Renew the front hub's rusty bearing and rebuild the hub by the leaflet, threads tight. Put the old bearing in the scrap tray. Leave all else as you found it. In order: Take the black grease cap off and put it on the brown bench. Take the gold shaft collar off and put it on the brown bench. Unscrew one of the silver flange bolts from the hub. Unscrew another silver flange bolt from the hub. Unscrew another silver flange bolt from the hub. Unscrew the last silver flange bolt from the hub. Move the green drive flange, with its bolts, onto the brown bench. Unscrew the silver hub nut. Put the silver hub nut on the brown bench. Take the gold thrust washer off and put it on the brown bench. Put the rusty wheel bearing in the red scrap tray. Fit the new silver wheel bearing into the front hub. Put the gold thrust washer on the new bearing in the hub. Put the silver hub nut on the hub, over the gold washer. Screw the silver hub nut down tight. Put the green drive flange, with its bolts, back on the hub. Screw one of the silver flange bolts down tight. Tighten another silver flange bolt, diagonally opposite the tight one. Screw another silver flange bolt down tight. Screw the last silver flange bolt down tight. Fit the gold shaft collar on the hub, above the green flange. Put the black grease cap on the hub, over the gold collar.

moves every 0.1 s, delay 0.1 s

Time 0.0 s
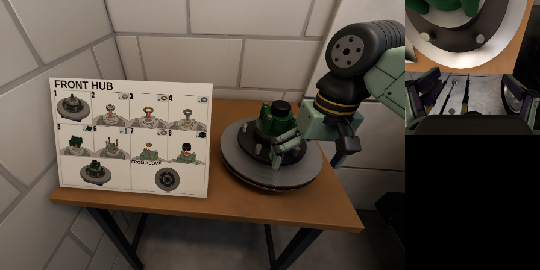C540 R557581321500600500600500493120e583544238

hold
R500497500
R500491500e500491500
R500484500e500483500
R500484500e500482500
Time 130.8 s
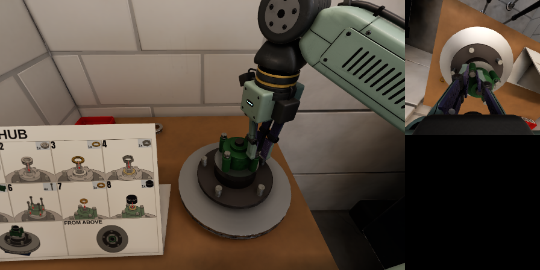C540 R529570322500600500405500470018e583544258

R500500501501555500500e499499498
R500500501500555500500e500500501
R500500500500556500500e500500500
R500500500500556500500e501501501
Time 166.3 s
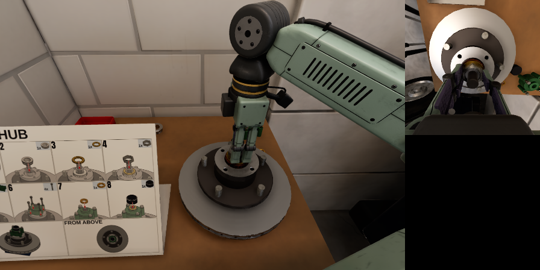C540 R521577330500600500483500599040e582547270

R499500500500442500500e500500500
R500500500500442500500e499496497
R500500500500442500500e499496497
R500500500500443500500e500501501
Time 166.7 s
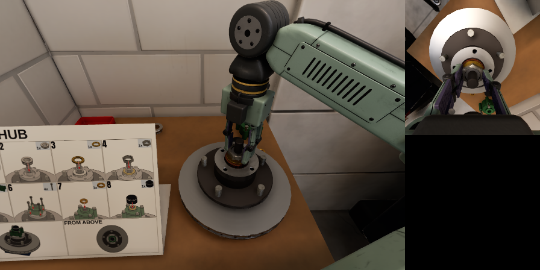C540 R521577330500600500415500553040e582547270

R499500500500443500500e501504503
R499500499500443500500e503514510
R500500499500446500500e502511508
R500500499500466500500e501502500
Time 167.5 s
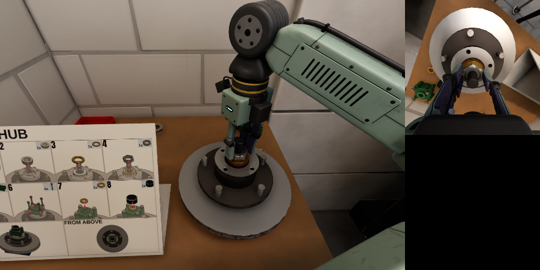C540 R521577330500600500417500445040e582549272

R500500499500513500500
R500500500500529500500e497483487
R500500500500545500500e493472480
R500500500500554500500e494477483
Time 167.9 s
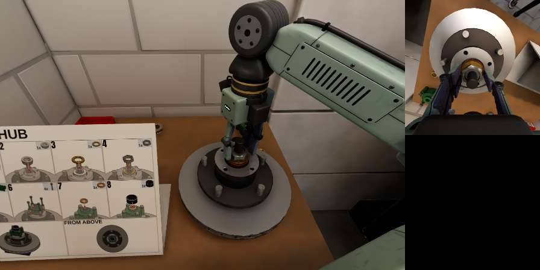C540 R521577329500600500407500463052e582546270

R500500500501555500500e497489491
R500500500501555500500e499496496
R500500500500556500500e500500499
R500500500500555500500e500501501
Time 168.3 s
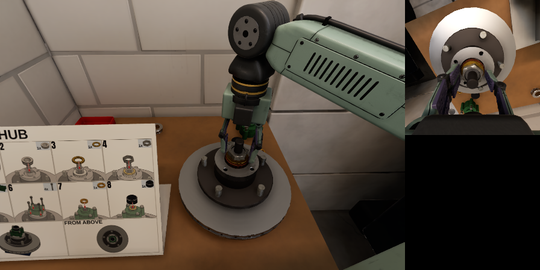C540 R521577329500600500408500540054e580540265

R500500500500554500500e500499499
R500500500500555500500e501501501
R500500500500555500500e501503501
R500500500500555500500e501503502
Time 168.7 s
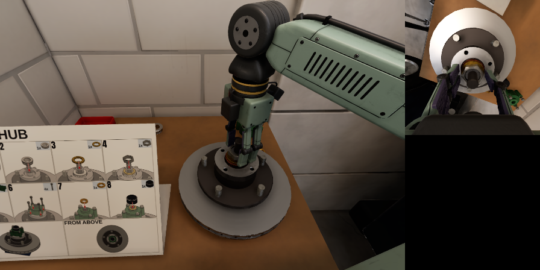C540 R521577329500600500465500594054e580540265

R500500500500554500500e501502501
R500499500500554500500e500499499
R500500500500555500500e499498498
R500500500500554500500e500500500
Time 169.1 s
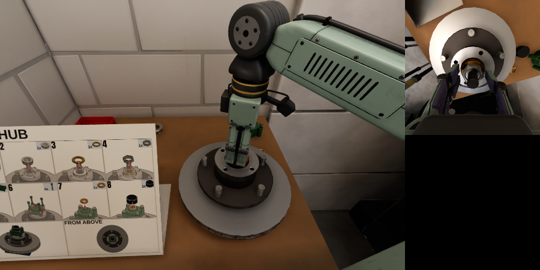C540 R521577329500600500543500590054e580540265

R500500500500555500500e500501501
R500500500500556500500e500499499
R500500500500555500500e500500500
R500500500500554500500e501502501
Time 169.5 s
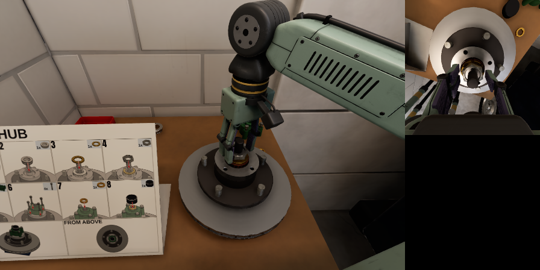C540 R521577329500600500595500532054e580540265

R500500501500552500474e502505503
R500500501500539500500
R500500500500520500500e500500500
R500500499500487500500
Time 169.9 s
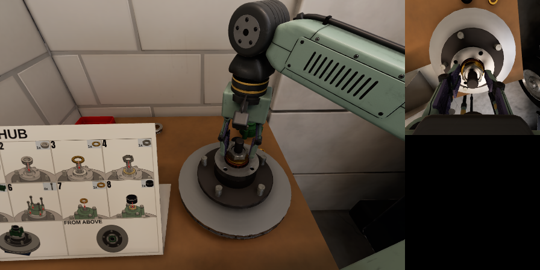C540 R521577330500600500593500463048e580540265

R500500500500458500500e508525517
R500500500500445500500e505518513
R500500500500442500500e502507505
R500500500500441500500e499497498
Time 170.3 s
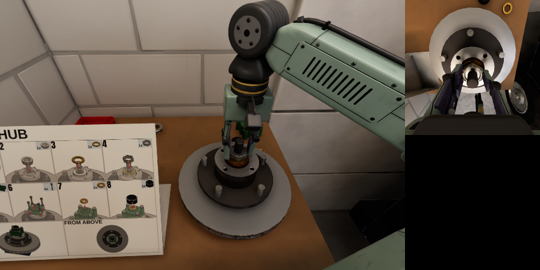C540 R521577329500600500600500505040e582547270

R500500500500442500500e500499499
R500500500500443500500e500502501
R500500500500443500500e500501501
R499500500500443500500e500499500
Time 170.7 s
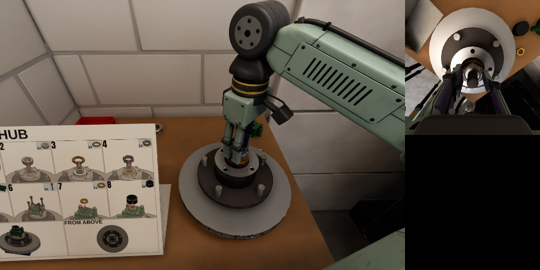C540 R521577329500600500561500579040e582547270

R499500500500443500500e500502502
R499500500500442500500e500500500
R499500500500442500500e500499499
R499500500500442500500e499496498
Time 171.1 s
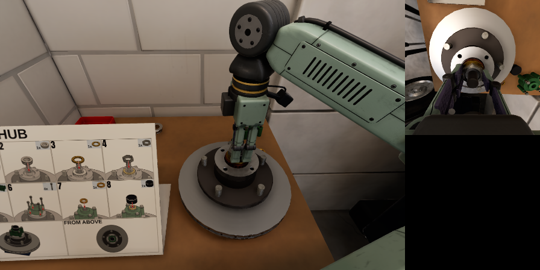C540 R521576329500600500483500599040e582547270

R499500500500442500500e500500500
R499500500500443500500e501503502
R499500499500442500500e500503503
R499500499500442500500e500500500
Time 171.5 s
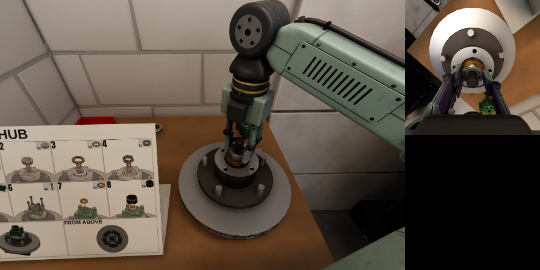C540 R521577330500600500415500553040e582547270

R499500499500441500500e500500500
R499500499500442500500e501506505
R500500499500446500500e503517512
R500500499500465500500
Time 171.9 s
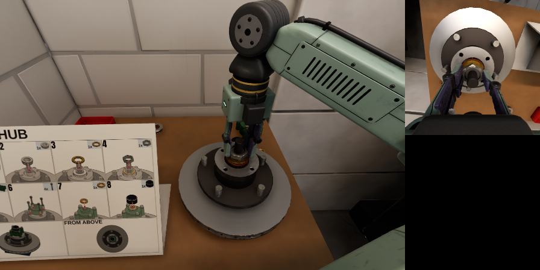C540 R521576330500600500404500473040e582548271

R500500499500486500500
hold
hold
R500500499500505500514
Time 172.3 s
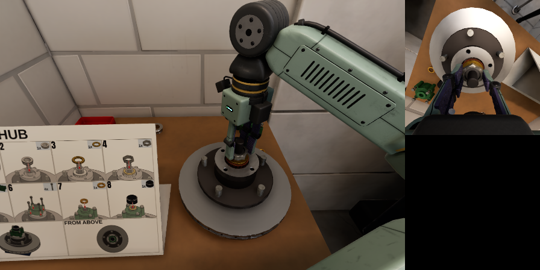C540 R521577330500600500416500445040e583552274

R500500499500513500500
R500500499500529500500e498483486
R500500500500545500500e495472479
R500500500500554500500e492468476
